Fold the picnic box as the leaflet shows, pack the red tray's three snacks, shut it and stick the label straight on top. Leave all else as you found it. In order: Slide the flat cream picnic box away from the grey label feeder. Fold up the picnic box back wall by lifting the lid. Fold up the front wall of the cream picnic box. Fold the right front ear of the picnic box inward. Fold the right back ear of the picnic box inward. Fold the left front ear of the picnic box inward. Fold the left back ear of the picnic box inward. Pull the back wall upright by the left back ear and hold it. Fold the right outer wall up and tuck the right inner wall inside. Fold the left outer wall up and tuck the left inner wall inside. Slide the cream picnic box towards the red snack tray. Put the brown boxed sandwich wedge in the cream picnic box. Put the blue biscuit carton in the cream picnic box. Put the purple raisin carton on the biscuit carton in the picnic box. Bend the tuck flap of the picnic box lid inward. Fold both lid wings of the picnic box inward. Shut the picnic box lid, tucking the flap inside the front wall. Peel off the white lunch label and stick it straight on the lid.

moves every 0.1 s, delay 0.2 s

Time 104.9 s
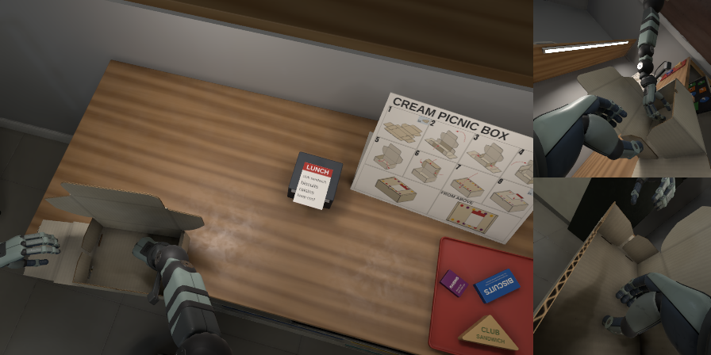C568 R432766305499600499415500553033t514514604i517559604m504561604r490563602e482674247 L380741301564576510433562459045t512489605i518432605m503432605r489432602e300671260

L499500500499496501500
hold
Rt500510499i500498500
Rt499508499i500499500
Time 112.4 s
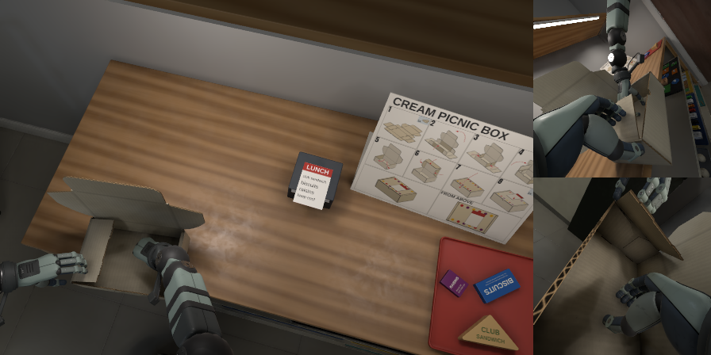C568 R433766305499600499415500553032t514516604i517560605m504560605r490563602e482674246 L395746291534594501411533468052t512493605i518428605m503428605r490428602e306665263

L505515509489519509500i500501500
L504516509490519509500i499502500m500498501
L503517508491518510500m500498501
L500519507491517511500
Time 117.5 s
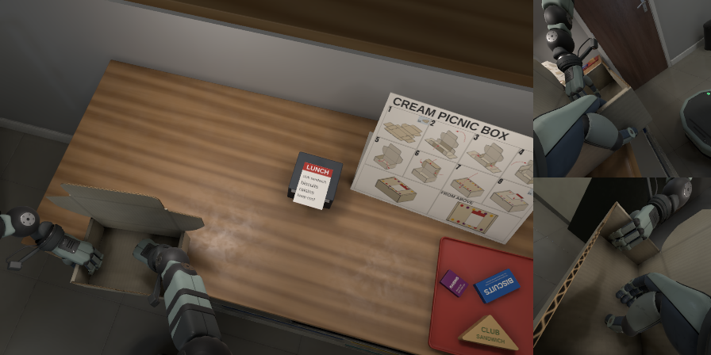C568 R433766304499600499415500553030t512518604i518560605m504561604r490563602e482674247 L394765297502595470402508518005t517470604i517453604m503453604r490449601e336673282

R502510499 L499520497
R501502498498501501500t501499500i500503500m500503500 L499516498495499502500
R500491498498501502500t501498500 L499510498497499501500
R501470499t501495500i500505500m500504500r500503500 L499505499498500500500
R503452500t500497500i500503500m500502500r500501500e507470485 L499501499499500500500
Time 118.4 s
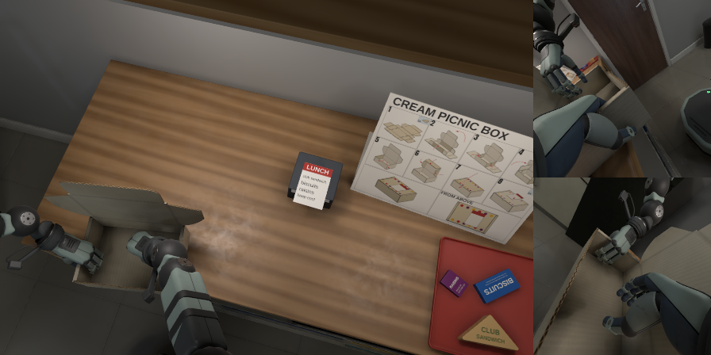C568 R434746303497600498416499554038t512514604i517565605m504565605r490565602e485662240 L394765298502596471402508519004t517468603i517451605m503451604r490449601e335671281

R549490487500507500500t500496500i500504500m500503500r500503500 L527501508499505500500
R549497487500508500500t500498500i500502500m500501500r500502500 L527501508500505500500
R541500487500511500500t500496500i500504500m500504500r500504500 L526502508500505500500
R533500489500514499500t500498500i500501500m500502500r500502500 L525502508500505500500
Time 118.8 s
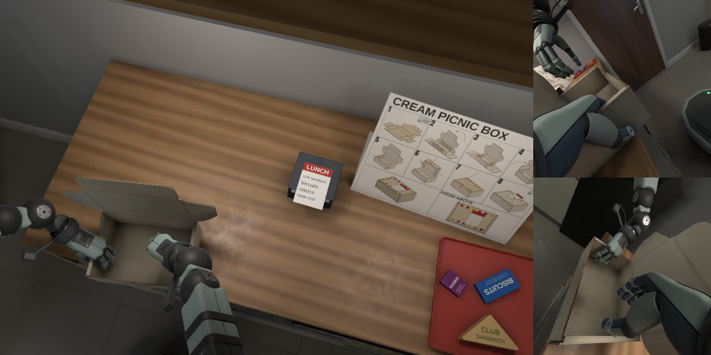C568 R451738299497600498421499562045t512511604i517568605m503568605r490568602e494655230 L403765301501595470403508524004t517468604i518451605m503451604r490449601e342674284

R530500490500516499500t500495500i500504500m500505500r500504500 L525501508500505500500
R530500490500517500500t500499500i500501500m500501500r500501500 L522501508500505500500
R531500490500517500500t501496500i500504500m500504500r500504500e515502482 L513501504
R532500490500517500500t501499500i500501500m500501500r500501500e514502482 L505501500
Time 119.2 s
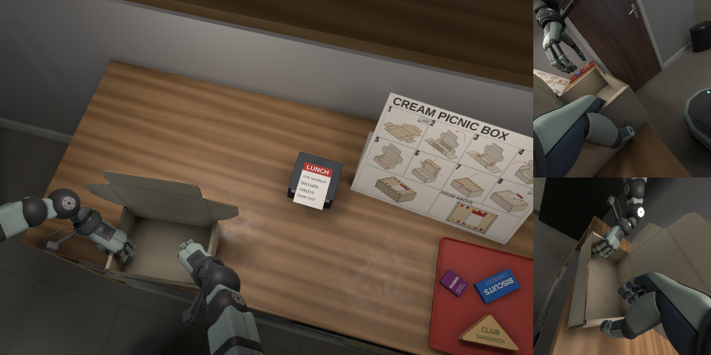C568 R466738294497600499437499577052t512507604i517571605m503572605r490572602e502653220 L414765305499596471406508532004t517468604i518450605m503452604r490449601e352679286

R530499490499516500500t500496500i500504500m500504500r500504500e511501484
R530499490499516499500t500499500i500501500m500501500r500501500e510501484
R530499491500516499500t500496500i500504500m500504500r500504500e509501485
R530500490500516500500t500499500i500501500m500500501r500501500
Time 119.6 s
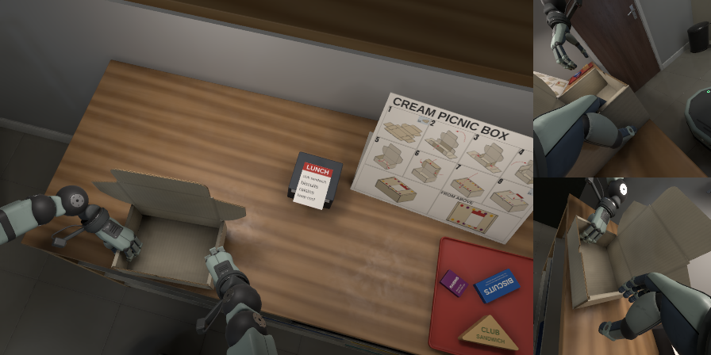C568 R480737290496600499458499591057t513505604i518574605m503575605r490575602e508653211 L416765306498596471406508533004t517467604i518450605m503452604r490449601e355681286

R530500490500516500500t500496500i500504500m500504500r500504500
R531500490500517499500t500499500i500501500m500501500r500501500
R530499490500517499500t500496500i500504500m500504500r500504500
R529499490500516500500t500499500i500501500m500501500r500501500
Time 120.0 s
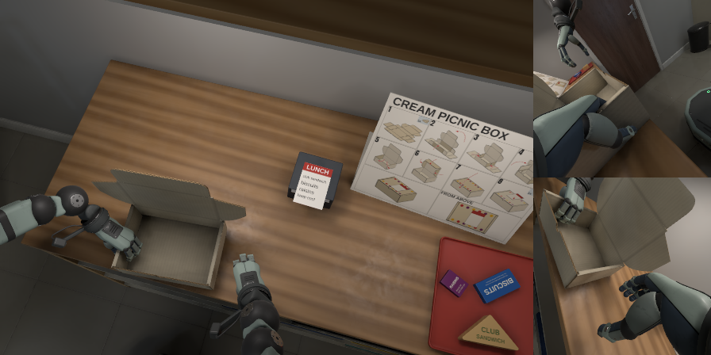C568 R494738286497600500482499598062t513502604i518577605m503577605r490578602e512653203 L416765306498596471406508533004t517467604i518450605m503452604r490449601e355681286

R530499491500516500500t500496500i500504500m500504500r500504500 Lt498487495i499511496
R530500491500516499500t500499500i500501500m500501500r500501500
R529499491500516499500t500496500i500504500m500504500r500504500
R526499491500514500500t500494500i500506500m500506500r500506500
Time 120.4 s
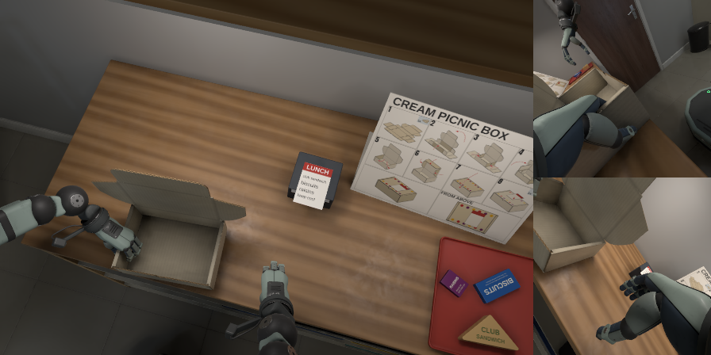C568 R508737282497600501508499600069t512499604i518580605m503580605r489581603e515653197 L416765306498596471406508533004t517468604i517451605m503452604r490449601e355681286

R516499494500509500500t500491499i500508499m500509500r500508500
Rr500506499
hold
R499500500
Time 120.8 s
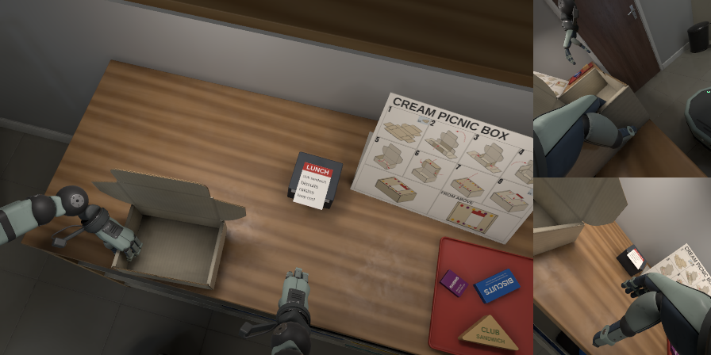C568 R517737279497600502524499597080t512491604i518588605m503588605r489588603e516654193 L416765306498596471406508533004t517468604i517451605m503452604r490449601e355681286

Rr500501500
R499499499
hold
B500496500
B501488501
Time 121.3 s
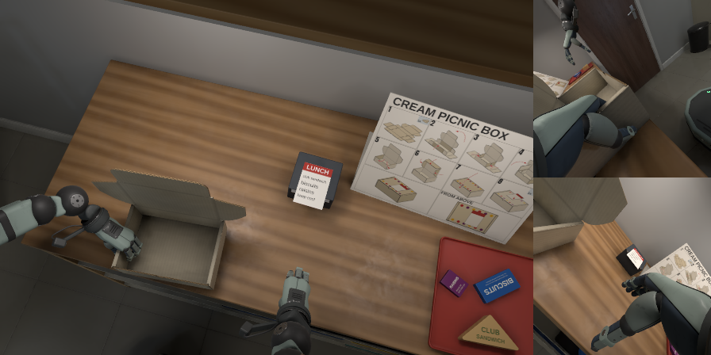C568 R517737279497600502524499597080t512489603i518589604m503590605r489590602e516654194 L416765306498596471406508533004t517468604i517451605m503452604r490449601e355681286

B502480501
B503473501
B504467502
B504460503
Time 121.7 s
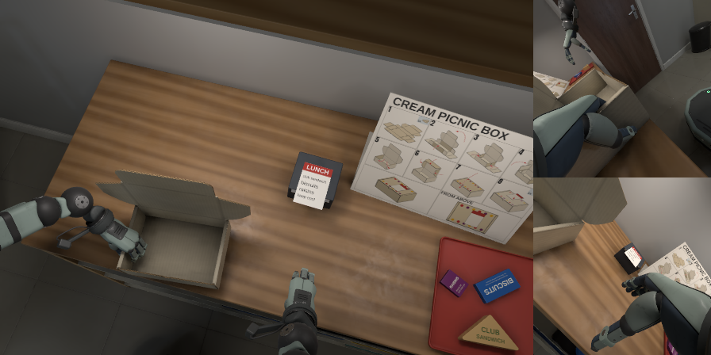C568 R522737279498600502524499597080t512489603i518589604m503590605r489590602e520654193 L421765305499596471406509533004t517468604i517451605m503452604r490449601e359681285

B505454503
B505449503
B506445503
B506442503
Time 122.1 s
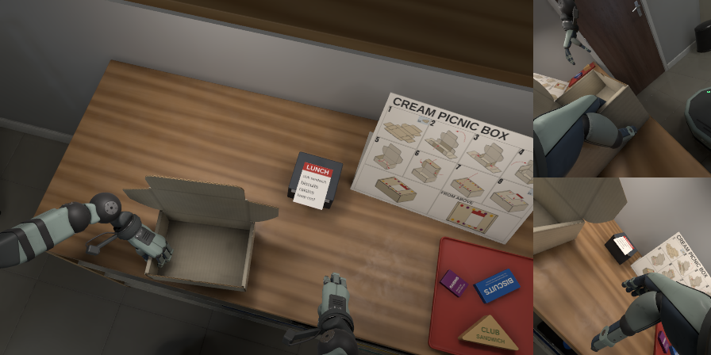C568 R540737276498600502523499597080t512489603i518589604m503590605r489590602e537654190 L439765301499596471406509532004t518468604i517451605m503452604r490449601e375681281

B506438503
B507436504
B507435504
B507436504
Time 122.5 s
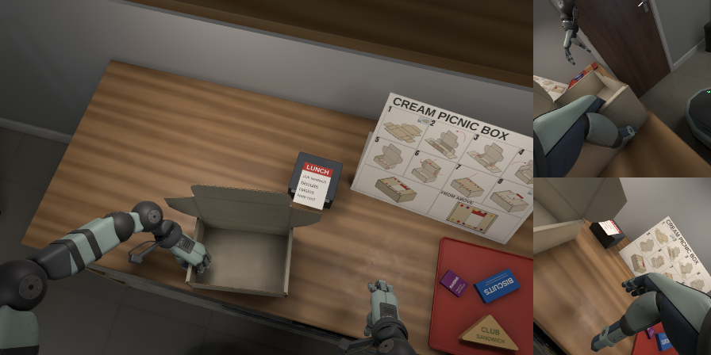C568 R565737272497600502522499597080t512489603i518589604m503590605r489590602e562654186 L464765296499596470405509531003t518468604i517451605m503452604r490449601e400681276

B507436504
B507438504
B506440503
B505444503
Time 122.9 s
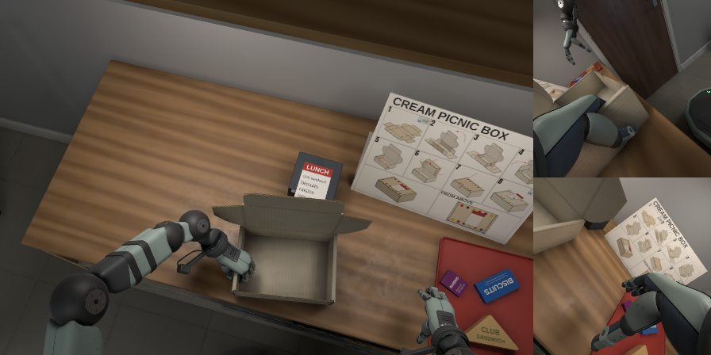C568 R592737268497600502521499598080t512489603i518589604m503590605r489590602e590654183 L491765291499596470405508530003t518468604i517451605m503452604r490449601e427681270

B505447503
B505452503
B505458503
B504465502
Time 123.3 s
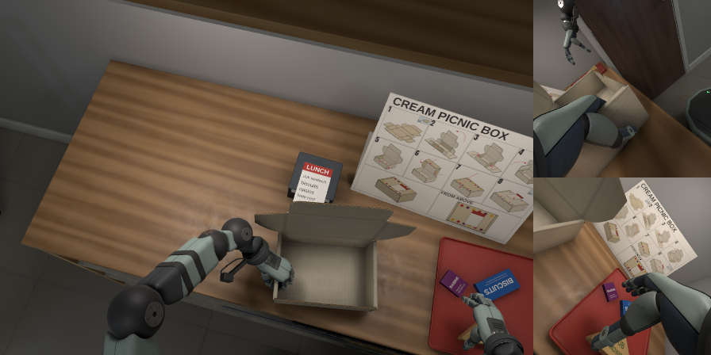C568 R616737265497600502520499598080t512489603i518589604m503590605r489590602e615654179 L514765287499596471405508529003t518468604i517451605m503452604r490449601e451681265

B503471502
L497501499 B502478501
Lt497486494 B501485501
hold
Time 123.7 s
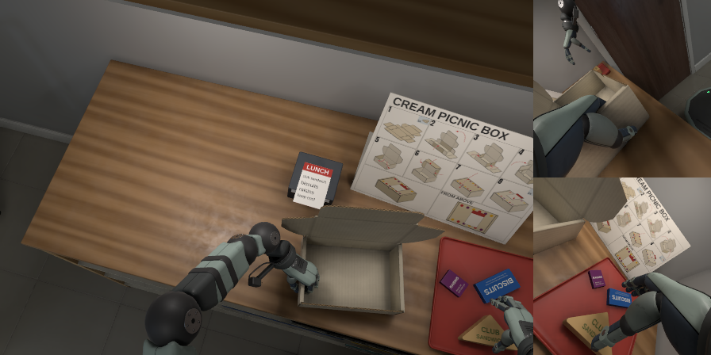C568 R630737263497600501519499598080t512489603i518589604m503590605r489590602e631653178 L528765285499596470404508528003t518468604i517451605m503452604r490449601e466681262

hold
hold
hold
Lt496487495
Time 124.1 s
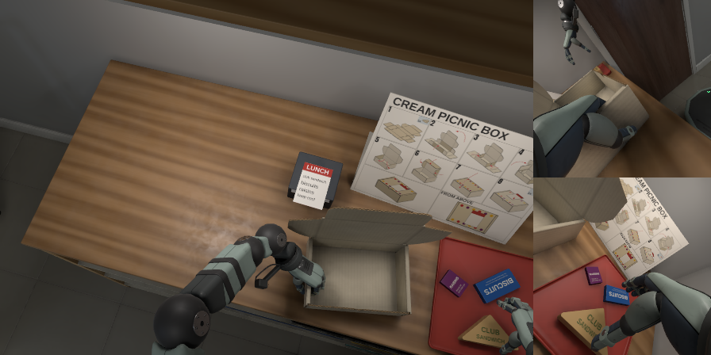C568 R632737263497600502519499598080t512489603i518589604m503590605r489590602e634653177 L530765284500596471405509528003t518467603i517451605m503452604r490449601e470681261

hold
hold
hold
R504520501500500499500 L500500499500503500500
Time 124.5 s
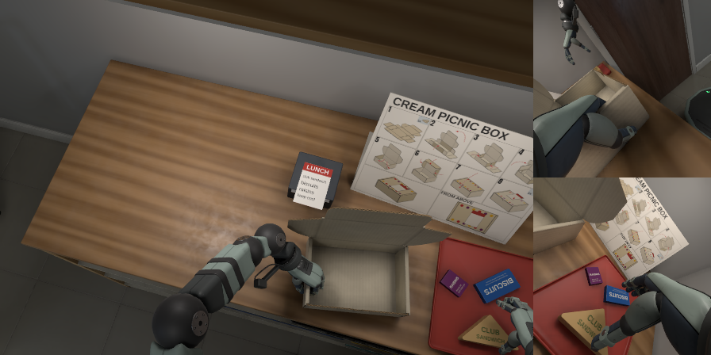C568 R632737263497600502519499598080t512489603i518589604m503590605r489590602e634654177 L530765284500596470404508528004t517468604i517451605m503452604r490449601e470681262

R510540502499500498500 L502500498500506500500t497488496i500509497m500501500
R512548502 L504500498500507500500t497490496i501508497
R510546502500501499500 L504500498500508500500m501500500
R505537500 L504500497500508500500t496491496
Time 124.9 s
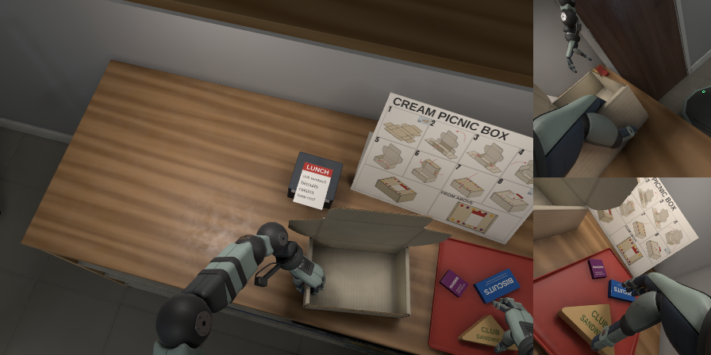C568 R635749264499600500519500598080t512489603i518589604m503590605r489590602e636658181 L530765284498595470406508534004t517468604i517451605m503452604r490449601e471682262

R500524499 L503500497500507500500t495491497i500507498r500499501
R498512498 L501499497
Lt495492497
Lt496492497r500501500
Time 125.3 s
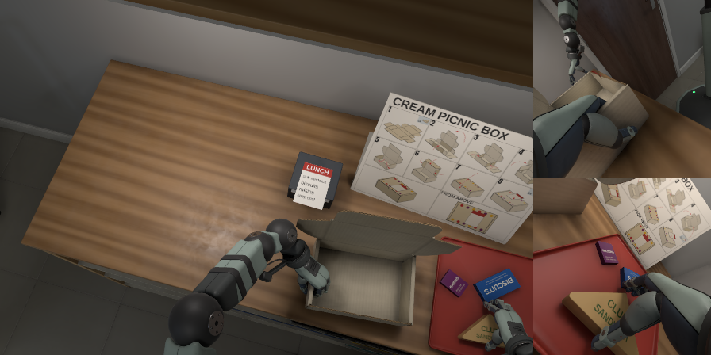C568 R637763265499600501520499598080t512489603i518590604m503590605r489590602e638666188 L532765284495595471410508543004t518468604i518451605m504452604r490448602e475684262

Rt500502501i500496502m500498500r500498500
Rt500505501i500493502m500495500r500494500
hold
Rt500503501m500495500r500495500
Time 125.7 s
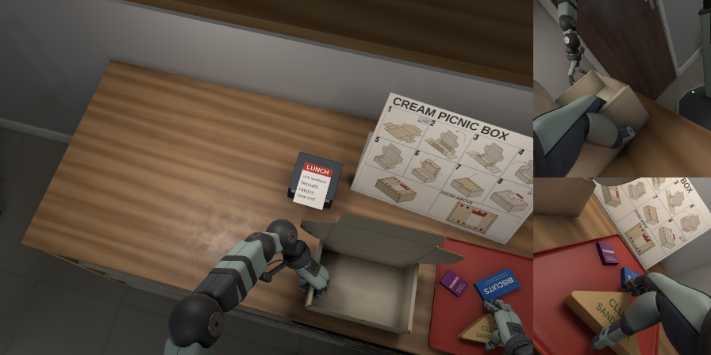C568 R637763265499600502520498598080t512490603i517591604m503588605r489588602e638667188 L532765283495595471410508543005t517469604i518451605m504452604r490449602e476684262

Rt501500500i501490502m500495500r500495500
Rt500499500m500495500r500494500
Ri501490502m500495500r500495500
Ri500490502m500495500r500494500
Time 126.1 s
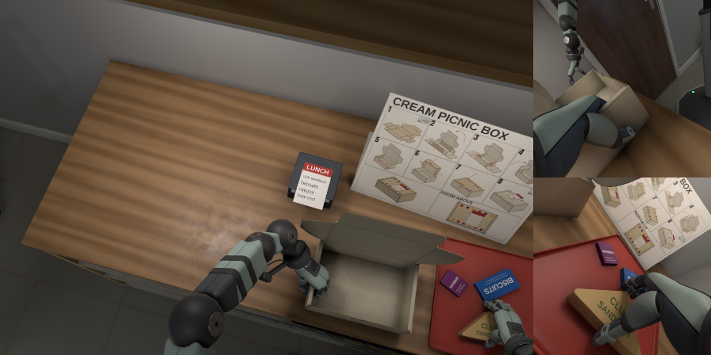C568 R637763265500600502520498598080t513493604i517589604m503582605r489582602e638667188 L532765283495595471410508543005t517469604i518451605m504452604r490449602e476684262

Ri500490502m500495500r500494500
Ri500493501m500495500r500495500
Ri500495500m500495500r500495500 L499500499
Rm500495500r500495500
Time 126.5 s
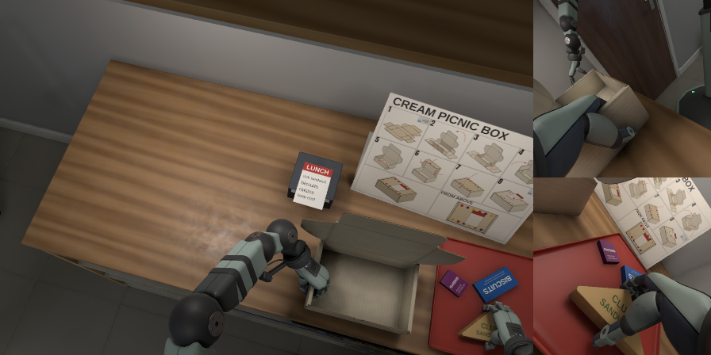C568 R637764264499600501520499598074t512492604i518579606m503576605r489575602e638667188 L532765283495595471410508543005t517469604i518451605m504452604r490449602e476684262

Ri500496500m500495500r500495500
Ri500496500m500495500r500495500
Ri500496500m500495500r500495500
Ri500496500m500495500r500495500 Lt498492497i499507497m499500500r500501500
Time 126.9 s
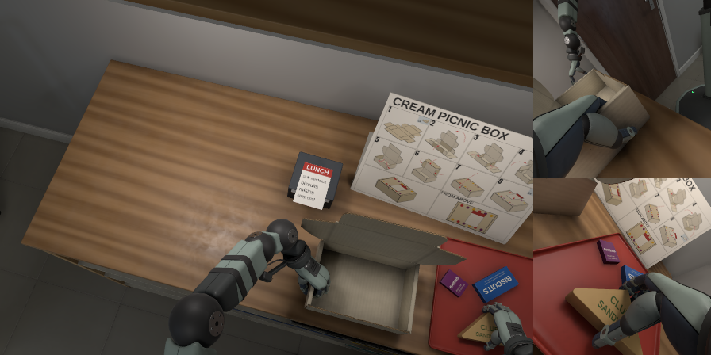C568 R637764264499600501520500598068t512491604i518574606m503570605r490568602e638667188 L532765283495595471410508543005t517469604i518451605m504452604r490449602e476684262

Ri500500499m500501500r500495500
Rt500508502i500499500m500500499r500501500
Rt500513503i500497500m500499499r500502500
Rt500515503i500494500m500496499
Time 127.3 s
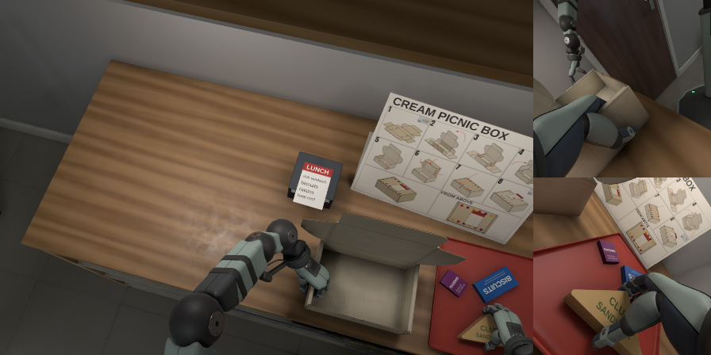C568 R637764264499600501520500598067t512491604i518572605m503569606r490563602e638667188 L532765283495595471410508543005t517469604i517451605m503452604r490449602e476684262

Rt500511502i499493500m500495499
Ri499492500m500494499
hold
hold
hold
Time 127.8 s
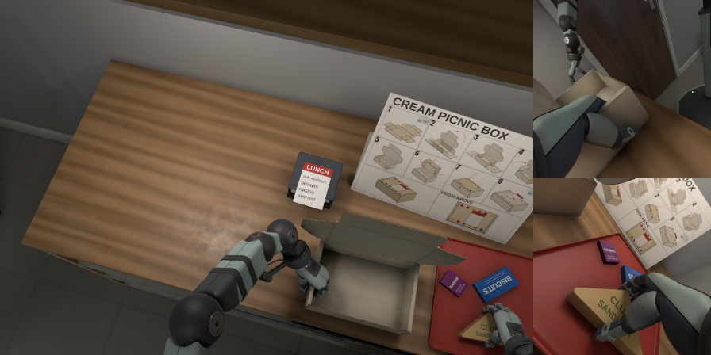C568 R637764264499600501520500598060t512497605i518571605m503569605r490566602e638667188 L532765283495595471410508543005t517469604i517451605m503452604r490450602e476684262

hold
R500499498
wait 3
R499485499 L499498499t499496499i500504499
R499469499500499500500 L499497499t500499500i500501500
